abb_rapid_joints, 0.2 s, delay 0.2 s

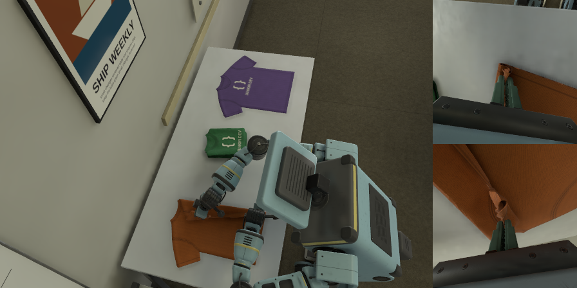R joints 136 3 -102 68 -101 71 -108, 679 22 51, 44 2 -90, 5 100 5, 4. L joints 123 28 -86 125 87 -68 93, 384 -16 34, -3 -42 -91, 8 90 -43, 5. Torso joints 246. Base. Camera 302 623 1638, 19 -52 -83, -98 -19 -10
T_ROB_R: MoveAbsJ [135.9,3.1,-102.2,68.0,-101.1,70.9,-107.6], vmax, fine, tool0;
T_ROB_R: g_MoveTo 3.6;
T_ROB_L: MoveAbsJ [123.2,27.8,-86.5,125.2,87.1,-68.2,92.8], vmax, fine, tool0;
T_ROB_L: g_MoveTo 4.7;
Set_torso [245.9];
Set_base [0.0,0.0,0.0];

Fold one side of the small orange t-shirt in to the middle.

T_ROB_R: MoveAbsJ [134.0,1.9,-103.2,66.8,-102.6,69.3,-106.8], vmax, fine, tool0;
T_ROB_R: g_MoveTo 4.7;
T_ROB_L: MoveAbsJ [123.0,28.8,-87.6,125.7,86.5,-67.2,92.2], vmax, fine, tool0;
T_ROB_L: g_MoveTo 6.4;
Set_base [-0.2,-0.2,0.0];
